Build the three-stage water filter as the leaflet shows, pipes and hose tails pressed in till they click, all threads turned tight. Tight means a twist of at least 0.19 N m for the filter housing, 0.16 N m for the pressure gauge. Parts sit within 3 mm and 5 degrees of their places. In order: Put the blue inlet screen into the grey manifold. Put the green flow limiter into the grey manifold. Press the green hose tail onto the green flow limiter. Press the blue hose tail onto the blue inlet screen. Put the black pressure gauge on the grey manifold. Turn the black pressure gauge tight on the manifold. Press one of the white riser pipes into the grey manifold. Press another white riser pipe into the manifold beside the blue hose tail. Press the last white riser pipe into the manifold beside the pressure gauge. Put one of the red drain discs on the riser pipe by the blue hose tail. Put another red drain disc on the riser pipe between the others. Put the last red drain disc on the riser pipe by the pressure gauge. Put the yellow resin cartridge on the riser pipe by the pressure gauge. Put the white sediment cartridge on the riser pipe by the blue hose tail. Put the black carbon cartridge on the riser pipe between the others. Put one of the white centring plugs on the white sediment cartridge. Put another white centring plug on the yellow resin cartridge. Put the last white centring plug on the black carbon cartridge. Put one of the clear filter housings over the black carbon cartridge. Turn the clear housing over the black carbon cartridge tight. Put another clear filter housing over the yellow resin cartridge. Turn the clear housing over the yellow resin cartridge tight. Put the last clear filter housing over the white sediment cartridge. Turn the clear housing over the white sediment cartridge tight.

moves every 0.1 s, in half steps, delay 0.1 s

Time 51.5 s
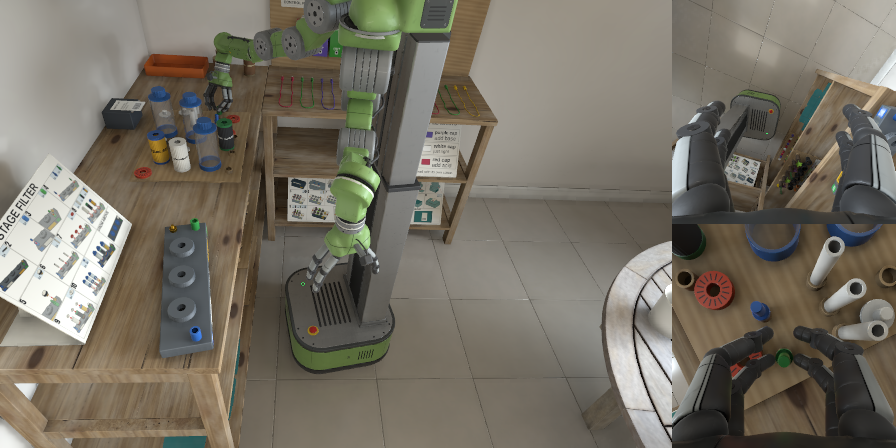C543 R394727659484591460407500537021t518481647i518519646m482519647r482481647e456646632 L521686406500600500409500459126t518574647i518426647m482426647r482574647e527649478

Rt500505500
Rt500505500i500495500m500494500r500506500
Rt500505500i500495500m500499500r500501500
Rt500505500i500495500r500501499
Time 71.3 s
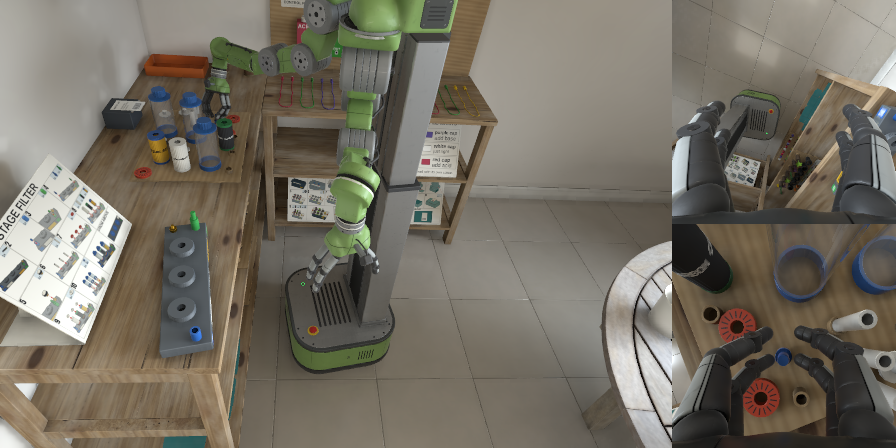C543 R395727641488590459404500529019t518483646i518517646m482517646r482483646e462655619 L521686406500600500409500459126t518574647i518426647m482426647r482574647e527649478

R504500499
Ri500501500
Rt500503500i500497500m500497500r500502500
Rt500505500i500495500m500495500r500505500
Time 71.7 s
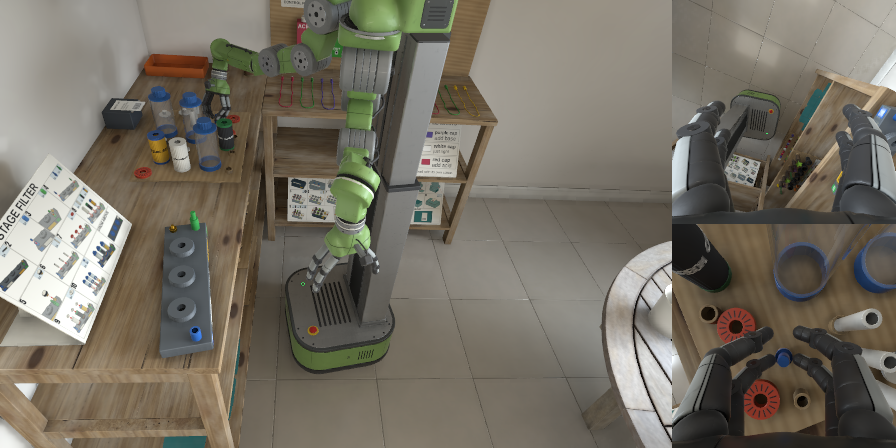C543 R395727641487591459404500529020t518482647i518518647m482518647r482482647e462655619 L521686406500600500409500459126t518574647i518426647m482426647r482574647e527649478

Rt500505500i500495500m500495500
Rt500505500i500494500m500495500r500505500
Rt500505500i500494500m500497500r500501500
Rt500505500i500494500m500499500
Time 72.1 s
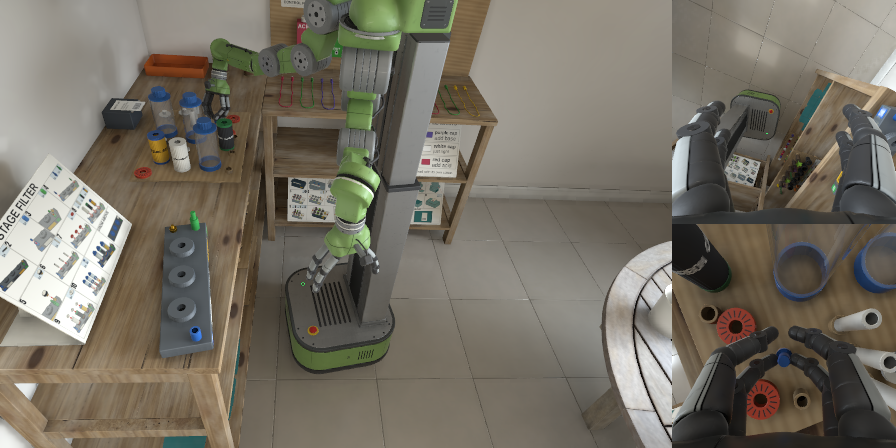C543 R395727641487591459404500529008t518488647i518512647m482514647r482486647e462655619 L521686406500600500409500459126t518574647i518426647m482426647r482574647e527649478

Rt500505500i500494500
Rt500505500i500495500m500500499
Rt500501499i500497498m500495498r500505498
Rt500505497i500491495m500488495r500511496
Ri500491495m500487496r500511496
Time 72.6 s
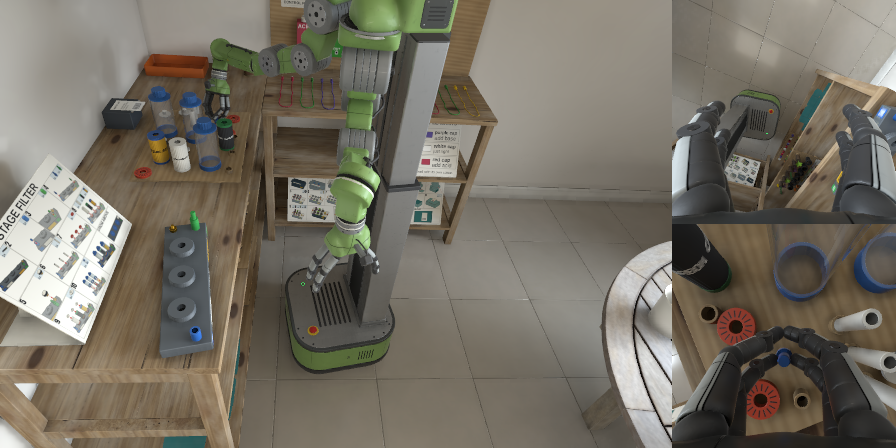C543 R395727641488591459404500529000t518493647i518507647m482514647r482485647e462655619 L521686406500600500409500459126t518574647i518426647m482426647r482574647e527649478

Rt500502499i500497498m500493498r500506498
Rm500494498
hold
R502496499
R502486499
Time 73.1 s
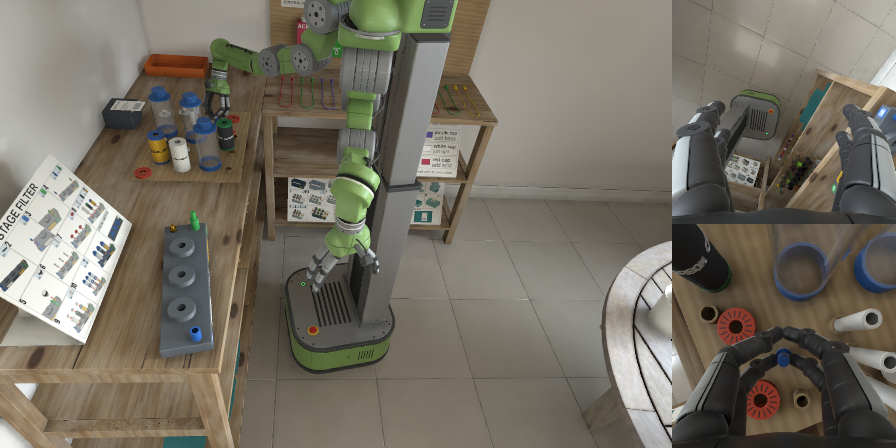C543 R395727641488591459404500529000t518493646i518506646m482513647r482486647e462655619 L521686406500600500409500459126t518574647i518426647m482426647r482574647e527649478

R502474499
R501458497
R501442497
R501426491501500497500
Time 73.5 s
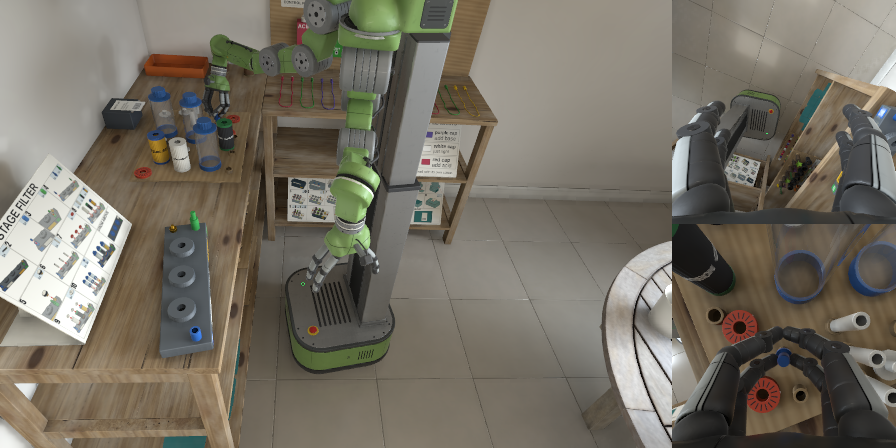C543 R395722641487591460404499529000t518493646i518506646m482513647r482486647e463654619 L521686406500600500409500459126t518574647i518426647m482426647r482574647e527649478

R498410482e499474490
R495404470501500496500
R492404461502500493500
R490408449501500491500
